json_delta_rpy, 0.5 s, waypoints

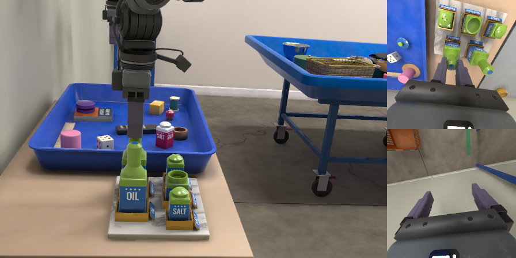R 351 -466 166, 0 0 -100, 0 100 0, 94. L 234 561 148, 0 1 -100, 1 100 1, 25. Base. Camera 220 1375 441, -12 -94 -33, -99 10 8

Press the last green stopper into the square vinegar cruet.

{"right": {"position": {"x": -0.7, "y": -2.7, "z": 1.7}, "rotation": {"roll": -0.1, "pitch": 0.0, "yaw": 0.0}}, "left": {"position": {"x": 0.1, "y": -0.9, "z": 0.0}, "rotation": {"roll": -0.4, "pitch": -0.1, "yaw": 0.0}, "grip": 0.41}, "base": {"forward": 0.1, "left": -0.1, "turn_left": 0.0}}
